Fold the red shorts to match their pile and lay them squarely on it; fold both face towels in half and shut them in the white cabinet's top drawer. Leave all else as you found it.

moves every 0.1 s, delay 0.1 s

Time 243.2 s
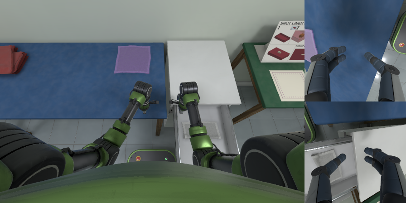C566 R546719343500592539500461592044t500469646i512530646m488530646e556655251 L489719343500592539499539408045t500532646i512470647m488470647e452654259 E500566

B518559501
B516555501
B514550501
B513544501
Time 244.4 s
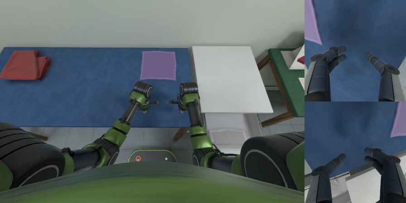C566 R546719343500592539500461592044t500469646i512530646m488530646e556655253 L489718343500592539499539408045t500532646i512470647m488470647e452654261 E500566

B538502500
B544503500
B543502500
B534502500
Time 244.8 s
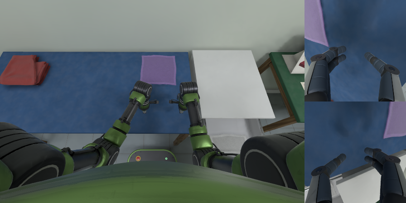C566 R545719344500592539500461592044t500469646i512530646m488530646e554655253 L488718344500592540499540408045t500532646i512470647m488470647e451654261 E500566

B520501500
hold
B499500500
B499500500
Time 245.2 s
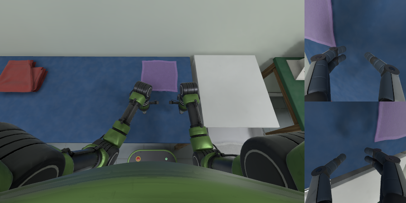C567 R546719341500592539500461592044t500469646i512530646m488530646e555654248 L488719341500592539499539408045t500532646i512470647m488470647e451654256 E500566

B502500500
B504500500
B506500500
B507500500
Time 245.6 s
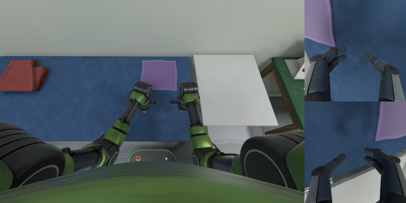C566 R546719344500592539500461592044t500469646i512530646m488530646e555655253 L488719343500592539499539408045t500532646i512470647m488470647e451654260 E500566

B507500500
B507501500
L500499497 B507501500
B508501500
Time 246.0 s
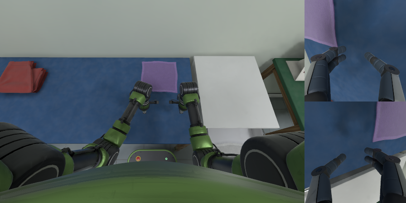C566 R546719343500592539500461592044t500469646i512530646m488530646e555655251 L488719343500592539499539408045t500532646i512470647m488470647e451654259 E500566

B509500500
B510500500
B510500500
B510501500
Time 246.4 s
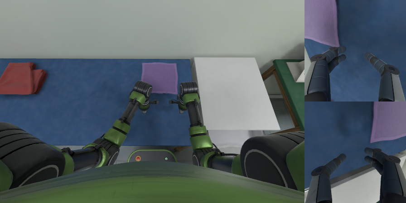C566 R546719343500592539500461592044t500469646i512530646m488530646e555655252 L488719343500592539499539408045t500532646i512470647m488470647e451654260 E500566

B511501500
B511501500
B511500500
B511500500
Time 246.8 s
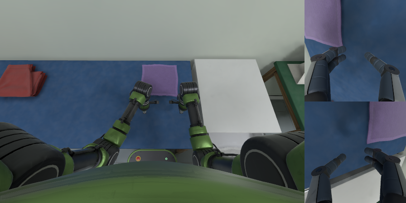C566 R546719343500592539500461592044t500469646i512530646m488530646e555655252 L488719343500592539499539408045t500532646i512470647m488470647e451654260 E500566

B511500500
B511501499
B511501499
B510501500
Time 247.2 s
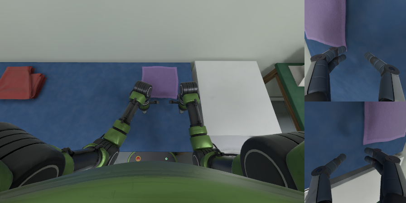C566 R546719343500592539500461592044t500469646i512530646m488530646e555655252 L488719343500592539499539408045t500532646i512470647m488470647e451654260 E500566

B510500501
B510500500
B509500500
B508501500
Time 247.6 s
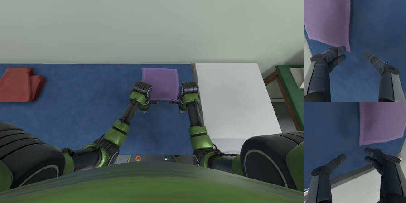C566 R546719343500592539500461592044t500469646i512530646m488530646e555655252 L489719343500592539499539408045t500532646i512470647m488470647e451654260 E500566

B508501500
B507500500
B506500500
B505500500
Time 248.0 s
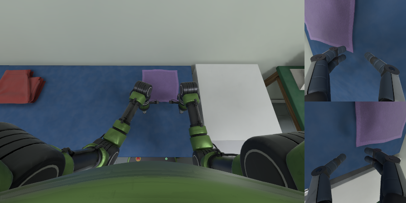C566 R546719343500592539500461592044t500469646i512530646m488530646e555655252 L489719343500592539499539408045t500532646i512470647m488470647e452654259 E500566

B505500500
B504500500
hold
B502500500
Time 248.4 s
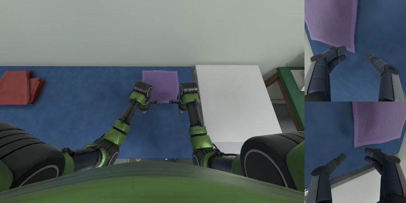C566 R546719343500592539500461592044t500469646i512530646m488530646e555655252 L488719343500592539499539408045t500532646i512470647m488470647e451654259 E500566

hold
hold
hold
hold
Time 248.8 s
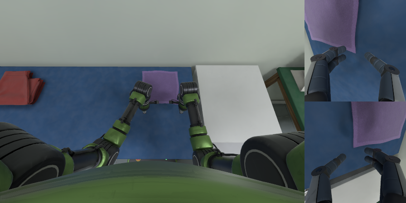C566 R546719343500592539500461592044t500469646i512530646m488530646e555655252 L488719343500592539499539408045t500532646i512470647m488470647e451654259 E500566

hold
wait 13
B501502500
B505511500
B509522500
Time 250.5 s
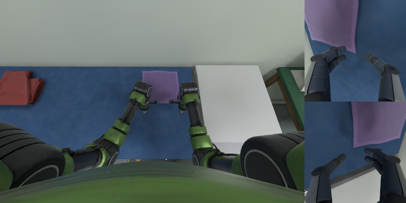C566 R546719343500592539500461592044t500469646i512530646m488530646e555655252 L488719343500592539499539408045t500532646i512470647m488470647e451654259 E500566

B510525500
B507516500
hold
B501500500
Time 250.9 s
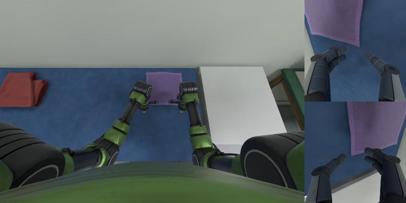C566 R547719343501592539500461592044t500469646i512530646m488530646e558654251 L490719342501592539499539408045t500532646i512470647m488470647e455654258 E500566

B501499500
B503499500
B504499500
B505500500
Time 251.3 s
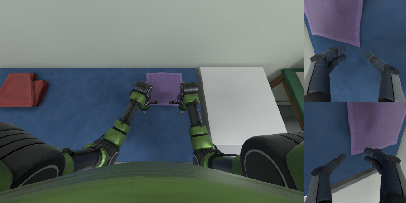C566 R545719344500592539500461592044t500469646i512530646m488530646e553655253 L487718343499592540499540408045t500532646i512470647m488470647e450654261 E500566

B506501501
B507501501
B508500500
B508500500
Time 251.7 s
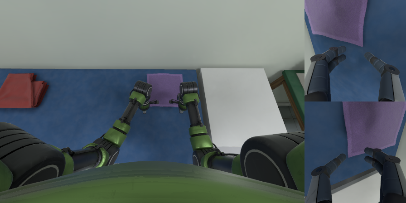C566 R546719343500592539500461592044t500469646i512530646m488530646e556655252 L489719343500592539499539408045t500532646i512470647m488470647e452654260 E500566

B509500500
B509500500
B510500500
B511500501
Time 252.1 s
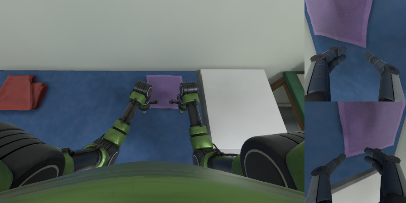C566 R546719343500592539500461592044t500469646i512530646m488530646e555655252 L488719343500592539499539408045t500532646i512470647m488470647e451654260 E500566

B511500501
B511500500
B511501500
B511501500
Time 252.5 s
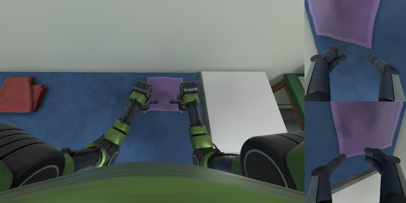C566 R546719343500592539500461592044t500469646i512530646m488530646e555655252 L488719343500592539499539408045t500532646i512470647m488470647e451654260 E500566

B511500501
B511500501
B510500500
B510500500
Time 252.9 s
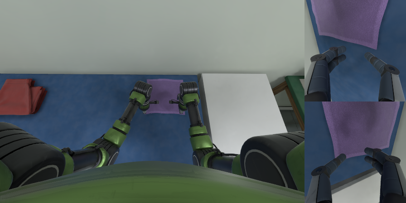C566 R546719343500592539500461592044t500469646i512530646m488530646e555655252 L488719343500592539499539408045t500532646i512470647m488470647e451654260 E500566

B510500500
B509500501
B508500500
B508500500
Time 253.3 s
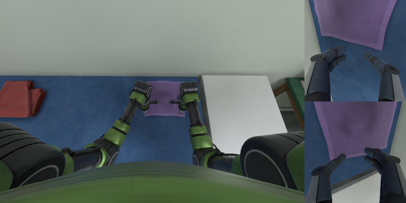C566 R546719343500592539500461592044t500469646i512530646m488530646e555655252 L488719343500592539499539408045t500532646i512470647m488470647e451654260 E500566

B507501500
B506500501
B505500500
B505500500
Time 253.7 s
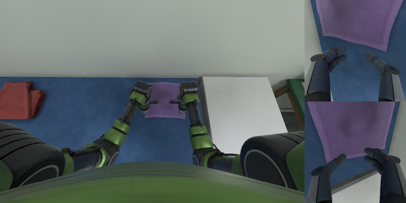C566 R546719343500592539500461592044t500469646i512530646m488530646e555655251 L488719343500592539499539408045t500532646i512470647m488470647e451654259 E500566

B504500500
hold
B501500500
hold
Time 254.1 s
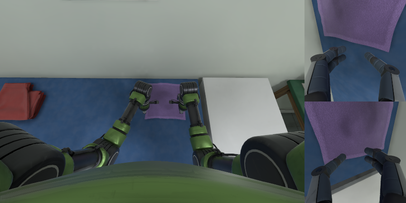C566 R546719343500592539500461592044t500469646i512530646m488530646e555655251 L488719343500592539499539408045t500532646i512470647m488470647e451654259 E500566

hold
hold
hold
hold
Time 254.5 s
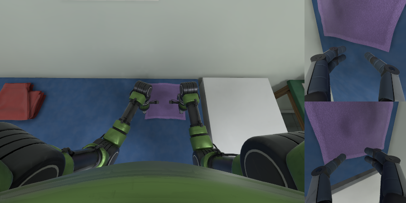C566 R546719343500592539500461592044t500469646i512530646m488530646e555655252 L488719343500592539499539408045t500532646i512470647m488470647e451654259 E500566

hold
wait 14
B500500494
B500501480
B500502465
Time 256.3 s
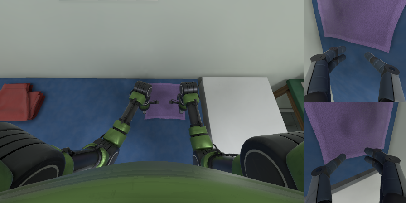C566 R546719343500592539500461592044t500469646i512530646m488530646e555655252 L489719343500592539499539408045t500532646i512470647m488470647e452654259 E500566

B500503459
B500502468
B500501485
hold
